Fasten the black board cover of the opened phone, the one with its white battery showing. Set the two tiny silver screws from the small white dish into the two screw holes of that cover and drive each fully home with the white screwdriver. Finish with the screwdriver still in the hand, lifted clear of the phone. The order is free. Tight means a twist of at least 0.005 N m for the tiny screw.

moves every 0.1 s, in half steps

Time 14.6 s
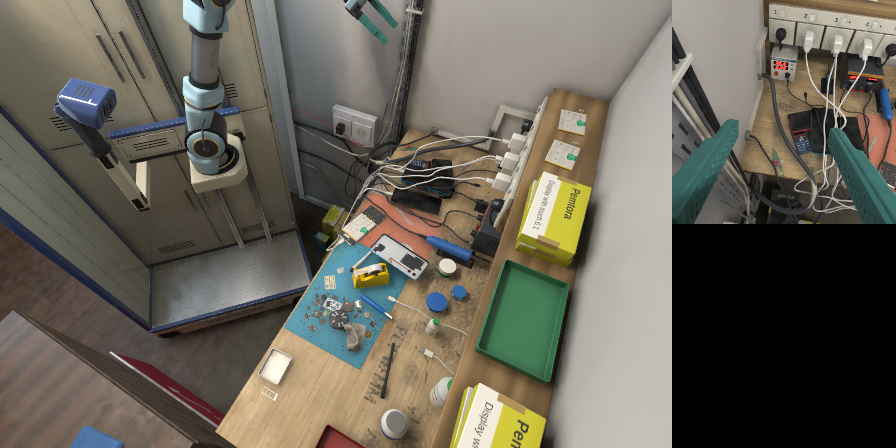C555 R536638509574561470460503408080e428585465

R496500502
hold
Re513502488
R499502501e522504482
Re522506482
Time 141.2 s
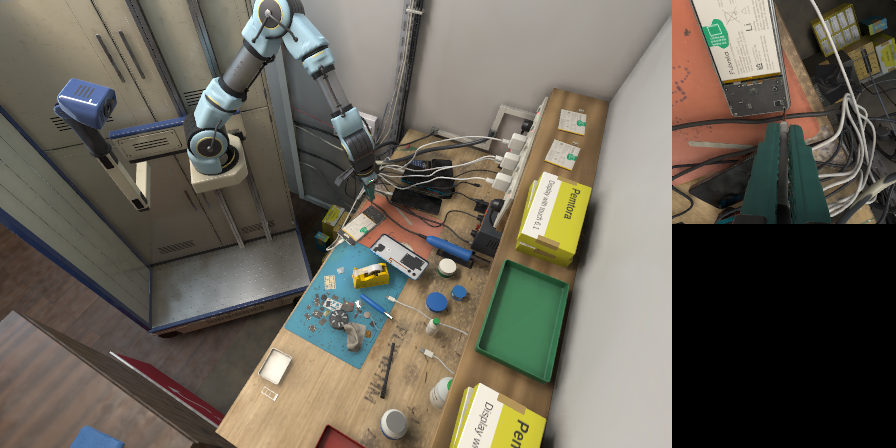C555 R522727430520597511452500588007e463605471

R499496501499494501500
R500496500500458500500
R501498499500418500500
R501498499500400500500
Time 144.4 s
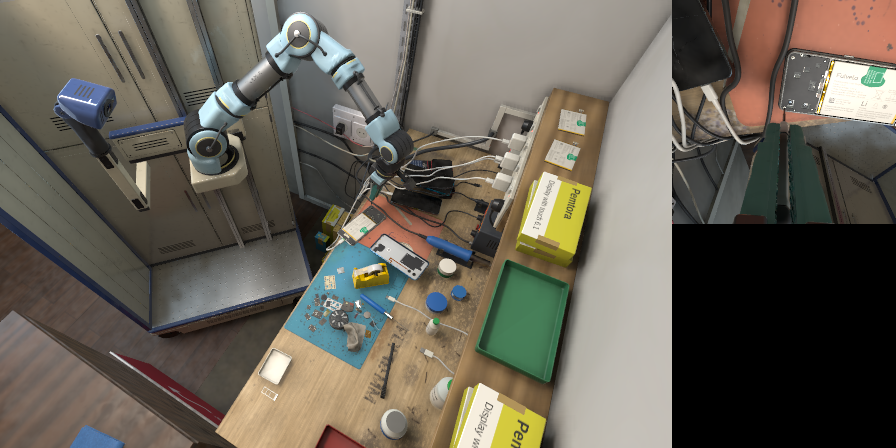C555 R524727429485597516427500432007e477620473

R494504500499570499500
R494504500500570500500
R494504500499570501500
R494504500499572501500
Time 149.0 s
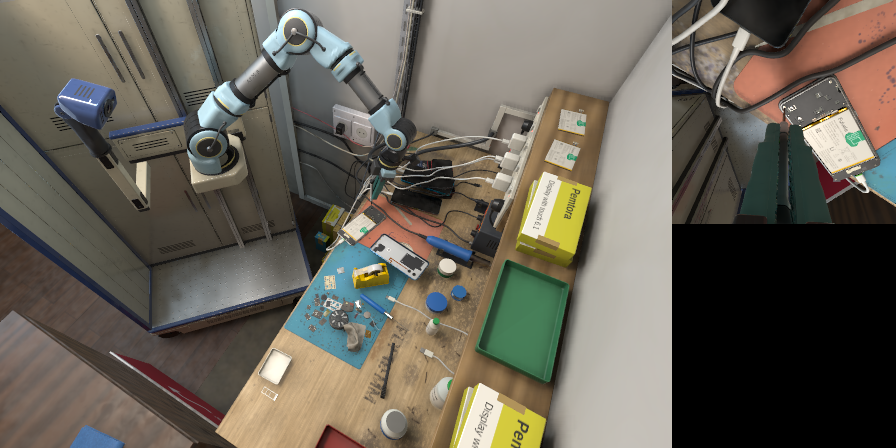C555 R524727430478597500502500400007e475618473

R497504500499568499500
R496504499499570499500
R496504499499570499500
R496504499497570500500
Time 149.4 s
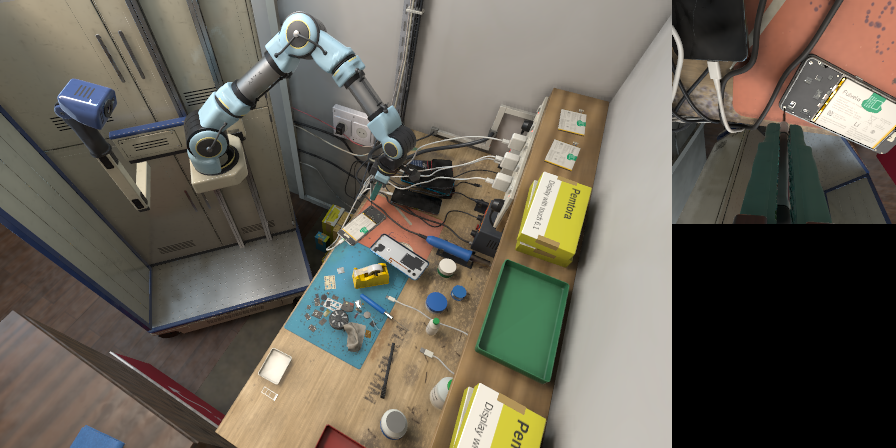C555 R524727430481598511452500412007e476620473

R496504499499570501500
R496504499500570500500
R496504499499570499500
R494504500497568500500
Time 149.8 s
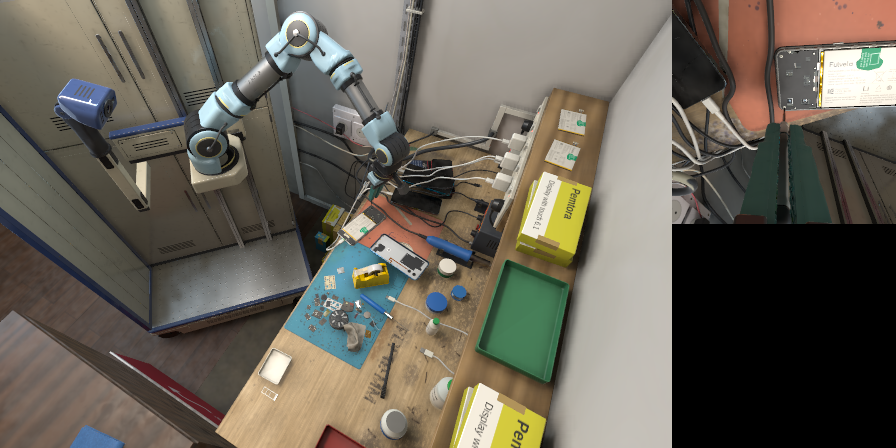C555 R523727429489597519414500449007e476620473

R494504500497568500500
R494504500500570500500
R494504500500570500500
R494504500499570501500e491490508
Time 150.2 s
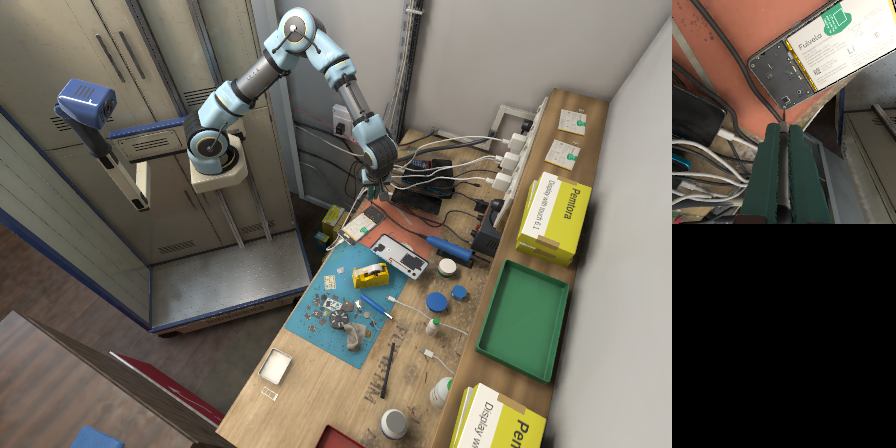C555 R523727429500597523400500498007e475619475

R494504500497570500500e483478498
R494504500497568500500e478472491
R496504502499568501500e477472490
R495504503499570501500e474468485
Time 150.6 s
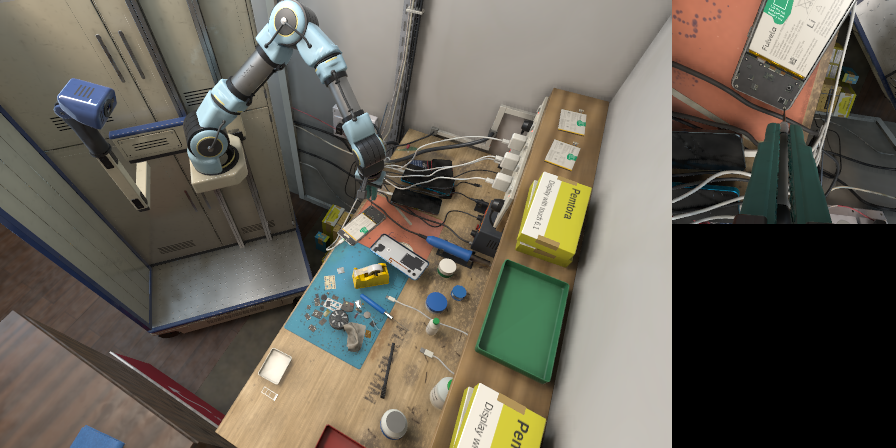C555 R522727429511597520412500548007e470612474

R495504503500570500500e474470490
R495504503500570500500e475474491
R495504503499564501500e475476489
R497500503500540500500
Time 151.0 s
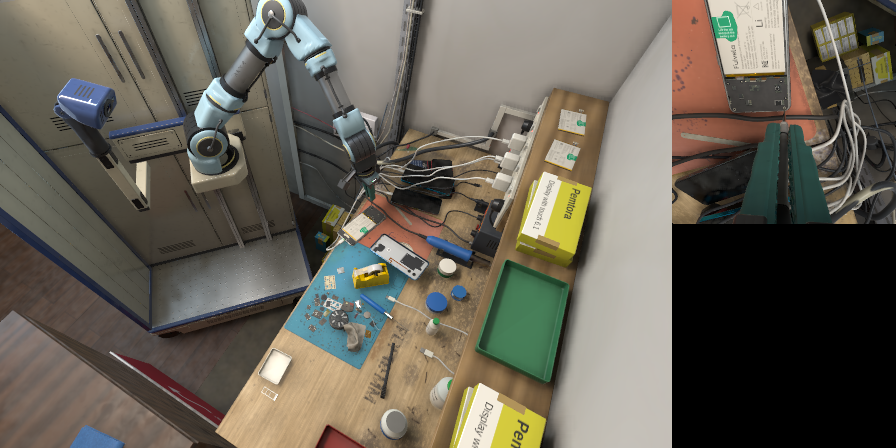C555 R522727430519598512447500585007e463606471

R497496503500508500500
R499494501500460500500
R500496497500418500500
R503498497501400501500
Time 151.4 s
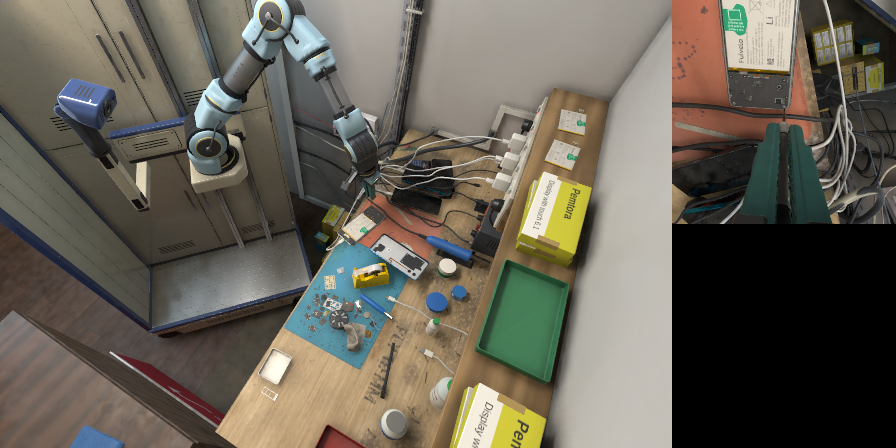C555 R522726429515598516427500568007e464605467

R503500500501398501500
R501500501500398500500
R500502500500398500500
R501502501500398500500
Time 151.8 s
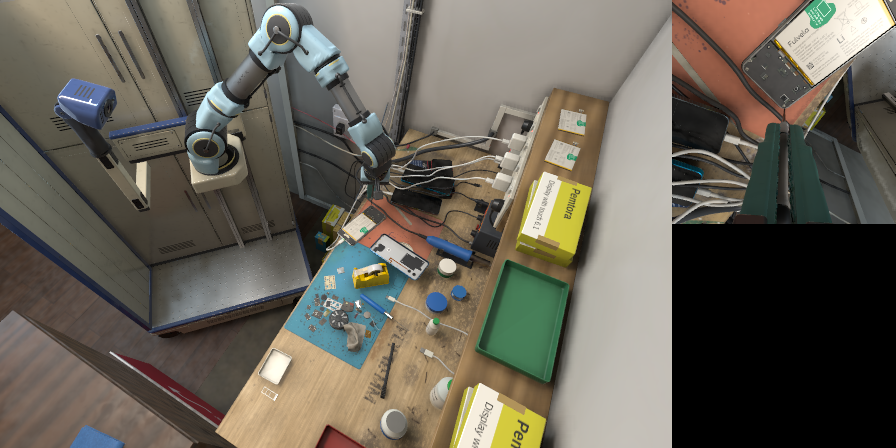C555 R523726429499598522400500496007e469609460

R503500503503398500500
R502500504501398501500
R500500503500400500500e520524529
R500500506500400500500e523532564
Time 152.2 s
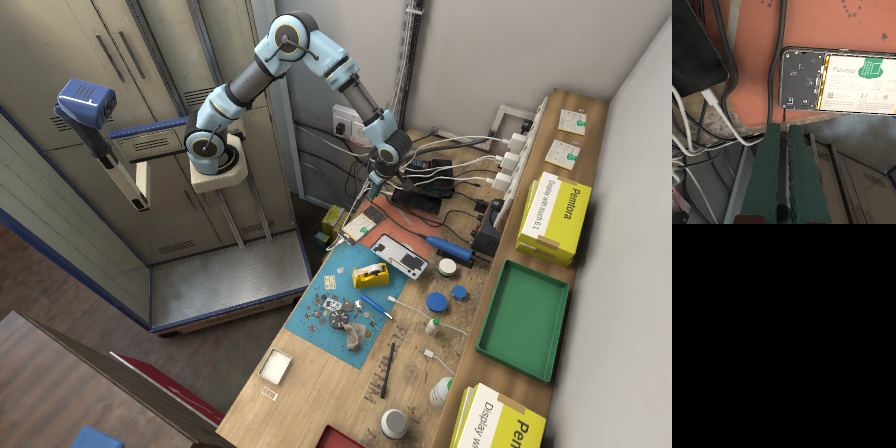C555 R523726429484597515432500427007e472613461

R500500506500398500500e517530566
R499500504500396500500e506520556
R499500504500398500500
R498500506500398500500
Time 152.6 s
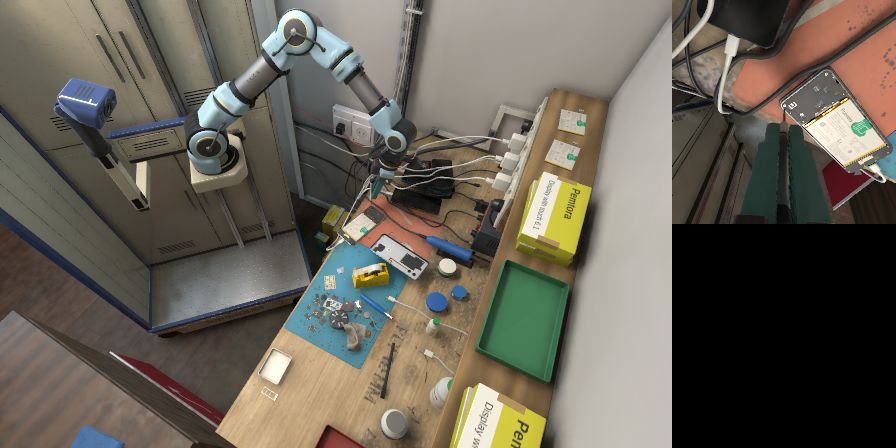C555 R524726430478597499503500400007e474616472

R496500504500404500500
R497500503500442500500
R499500501500482500500
hold
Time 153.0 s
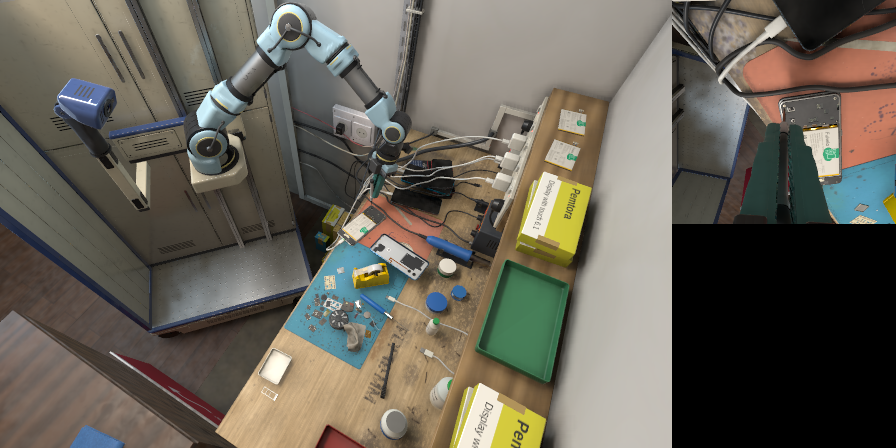C555 R524726431481597489547500412007e471613473

R499500501500500500500
hold
R499502501501500499500
R499506501
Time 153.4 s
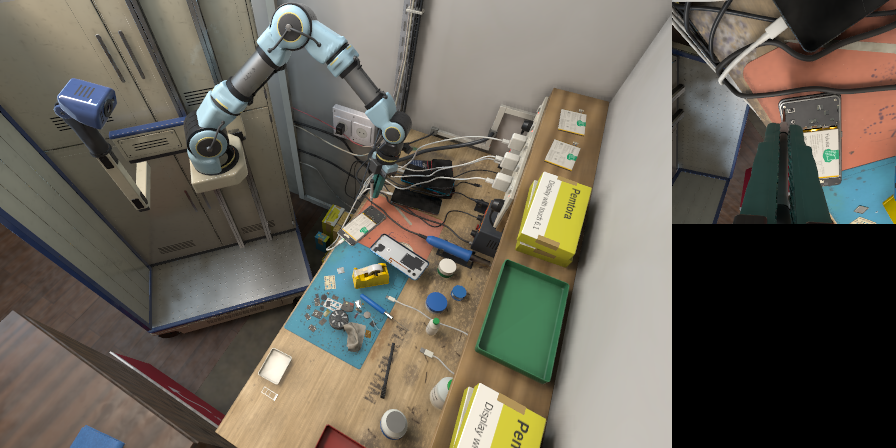C555 R524727431481598490547500412007e471613473

R497506500
R497506500501504499500
R499504499500530497500
R499504499499556499500
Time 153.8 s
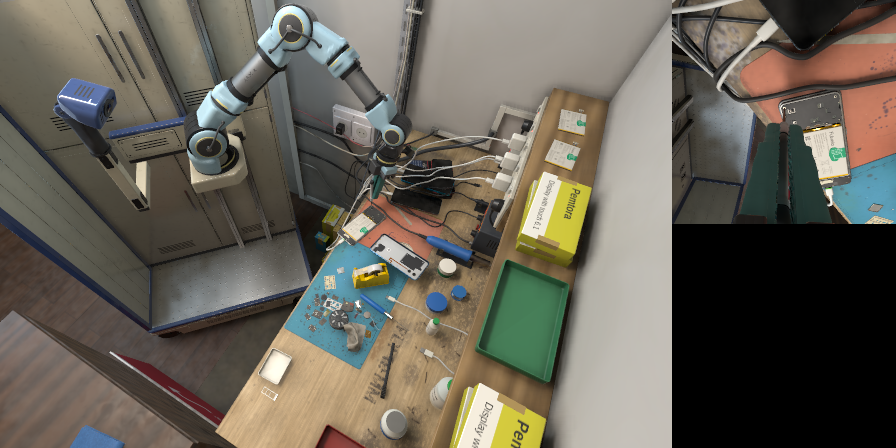C555 R524727430480598493533500406007e472614472

R499504499500566500500
R497504497500568500500
R497504497499570499500
R497504497497570500500
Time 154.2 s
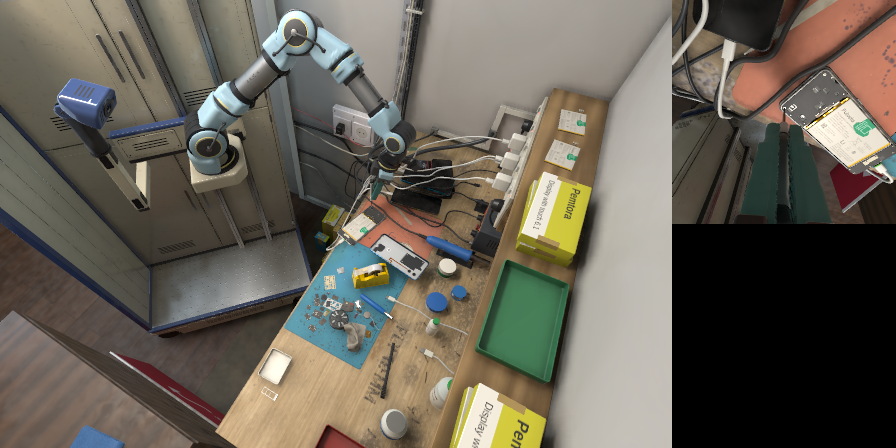C555 R524727430479598504482500402007e475617472

R496504499497570500500
R496504499499570499500
R496504499499568499500
R496504499499568501500
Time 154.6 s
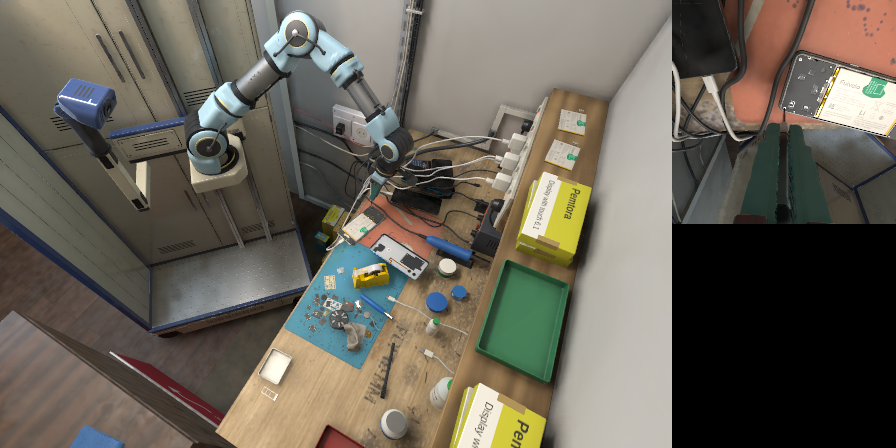C555 R524727429484598514436500423007e476619472

R496504499499570501500
R494504498499570499500
R493504499499570499500
R494504500497570500500
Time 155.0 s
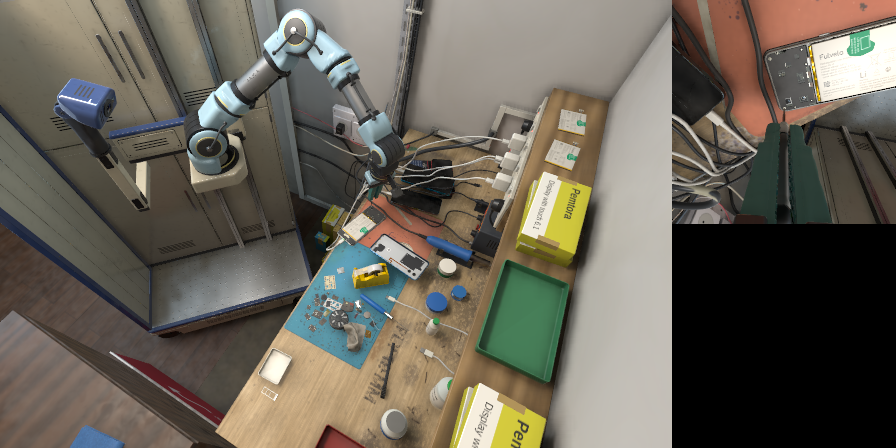C555 R523727429493598520406501466007e475618472

R494504500499568501500
R494504500499568501500
R494504500499570501500e489490506
R494504500497570500500e483478498
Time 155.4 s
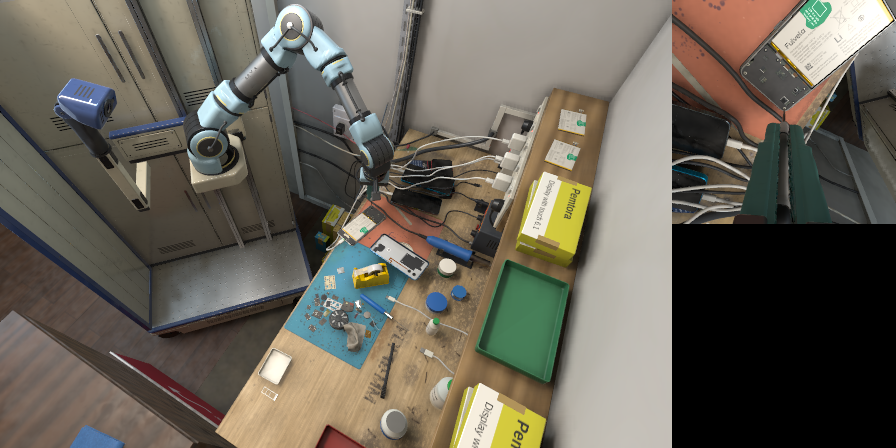C555 R523727429504598521402500518007e473617475

R494504500499570499500e478472491
R495504503500570500500e477472490
R495504503499568501500e477476493
R495504503499568501500e475474491
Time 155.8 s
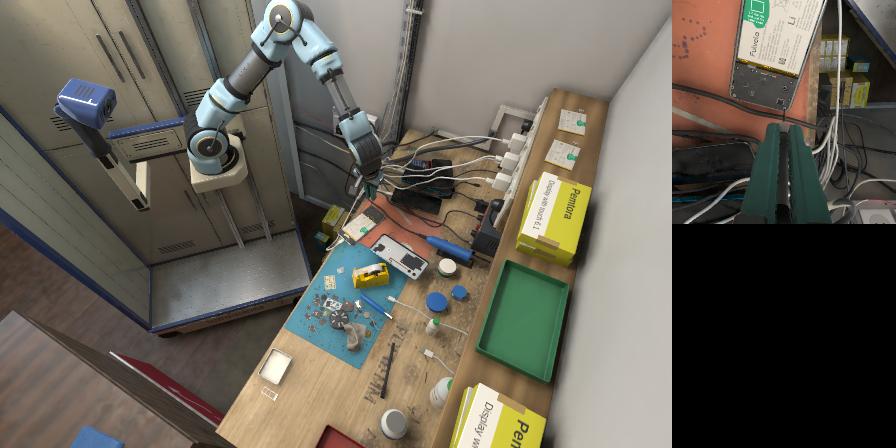C555 R522727429514598516423500564007e468610473

R495504503500570500500e475474489
R495504503500564500500
R497498503500540500500
R497494503499508501500
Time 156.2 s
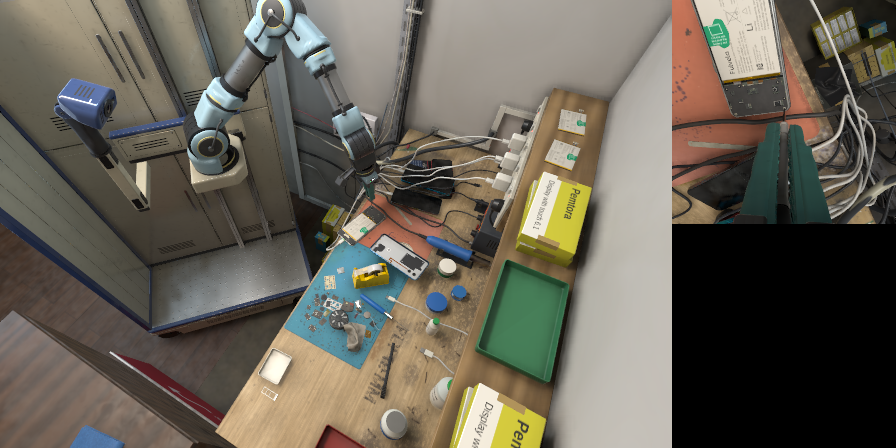C555 R522727430519598510452500588007e464606474

R500496500500460500500
R500498500501418501500
R500498497501400501500
R501500499500398500500
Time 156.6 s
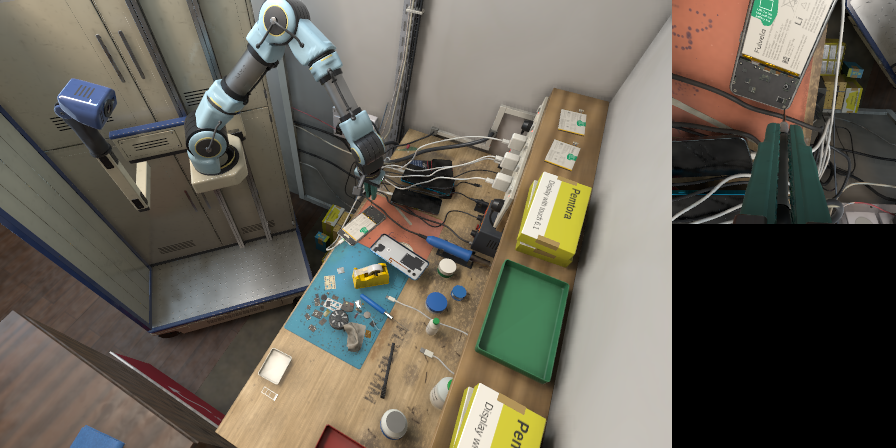C555 R522726429509598519410499544007e466607467

R501500501501398499500
R501500501503398500500
R501500501500398500500
R501502501500398500500
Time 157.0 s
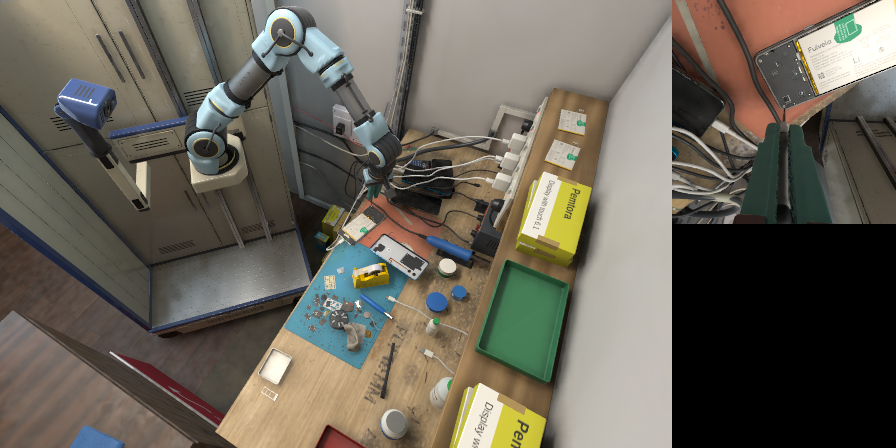C555 R523726429493598520405500467007e470610461

R502500504500398500500
R502500504500398500500e515518516
R502500504500398500500e520528550
R499502504500398500500e516530563
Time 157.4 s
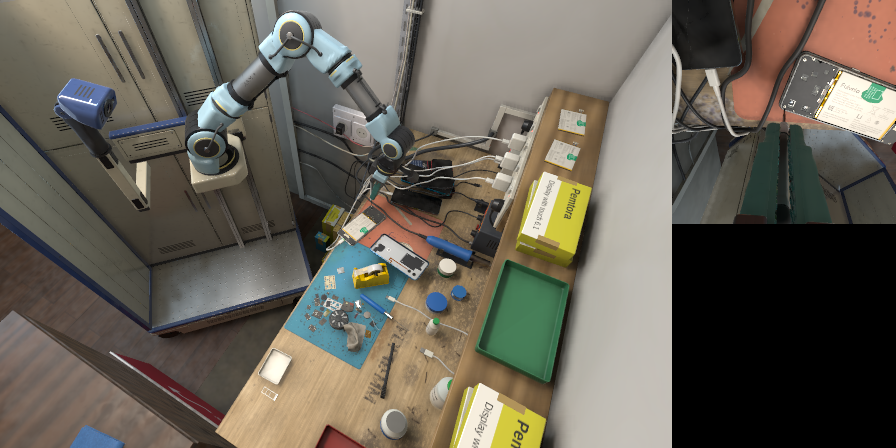C555 R524726430481598509456500410007e473614465

R499500504500398500500e504516547
R499500504500398500500
R498500506500398500500e487488518
R498500506500406500500
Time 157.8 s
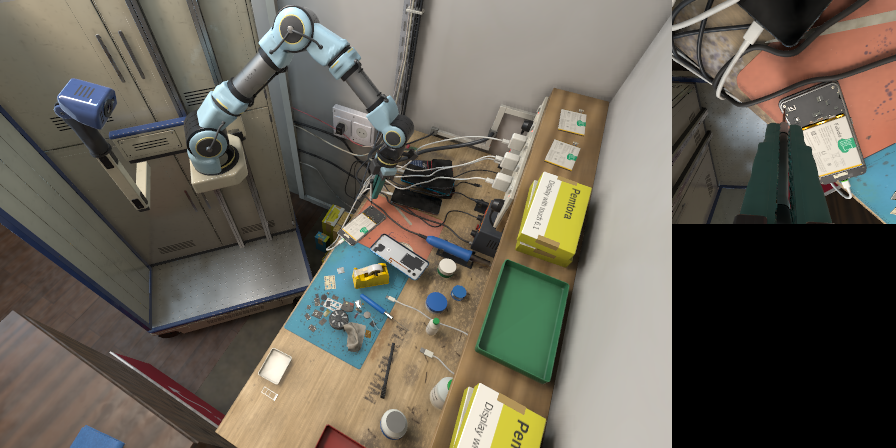C555 R524726431480598493532500405007e472615472

R499500504500442500500
R497500500500480500500
hold
hold
R499502501
